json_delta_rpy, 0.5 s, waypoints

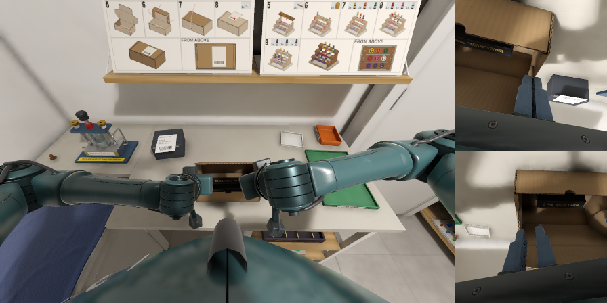R 370 -79 171, 60 3 -80, -23 96 -14, 14. L 417 95 109, 70 1 -72, -1 100 0, 2. Base. Head 0 46. Camera 110 0 545, 70 0 -72, 0 -100 0

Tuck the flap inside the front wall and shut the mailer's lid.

{"right": {"position": {"x": -6.8, "y": 30.5, "z": 39.8}, "rotation": {"roll": -8.8, "pitch": 9.6, "yaw": 13.8}}, "left": {"position": {"x": 0.7, "y": 0.1, "z": -0.8}, "rotation": {"roll": 0.1, "pitch": 0.6, "yaw": 0.1}, "grip": 0.00}, "base": {"forward": -0.2, "left": -0.1, "turn_left": 0.0}, "head": {"pan": -0.1, "tilt": 0.0}}
